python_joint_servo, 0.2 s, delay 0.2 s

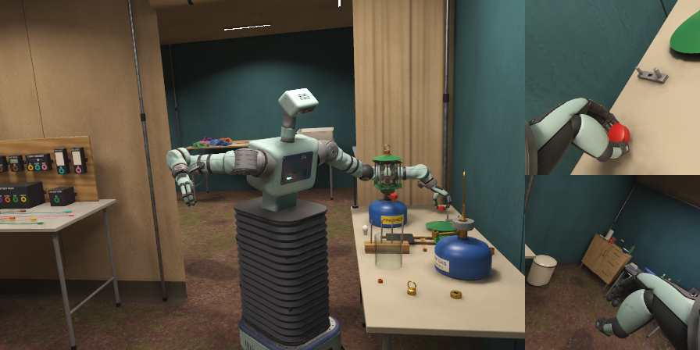R joints -67 39 84 129 111 -58 34, 189 -577 303, 35 5 -93, 75 -61 25, 29, tips 12 18 104, 17 60 105, 4 60 105. L joints 11 59 26 58 79 -65 1, 421 718 34, 0 0 -100, -92 -39 0, 26, tips 13 -20 104, 18 -58 105, 3 -58 105. Torso joints 183. Base. Camera 1412 -1239 638, -77 62 -18, 63 77 -7
right.servo_j([-1.163, 0.684, 1.464, 2.245, 1.933, -1.008, 0.599])
right.gripper.move(0.029)
right.move_thumb(0.012, 0.018, 0.104)
right.move_index(0.017, 0.060, 0.105)
right.move_middle(0.004, 0.060, 0.105)
left.servo_j([0.190, 1.026, 0.455, 1.014, 1.377, -1.142, 0.010])
left.gripper.move(0.026)
left.move_thumb(0.013, -0.020, 0.104)
left.move_index(0.018, -0.058, 0.105)
left.move_middle(0.003, -0.058, 0.105)
torso.move(0.183)
base.move(0.000, 0.000, 0.000)

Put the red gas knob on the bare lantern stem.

right.gripper.move(0.030)
right.move_index(0.017, 0.061, 0.105)
left.servo_j([0.173, 1.183, 0.486, 1.150, 1.571, -1.420, 0.283])
left.gripper.move(0.010)
left.move_thumb(0.014, -0.039, 0.099)
left.move_index(0.018, -0.044, 0.101)
left.move_middle(0.004, -0.050, 0.103)
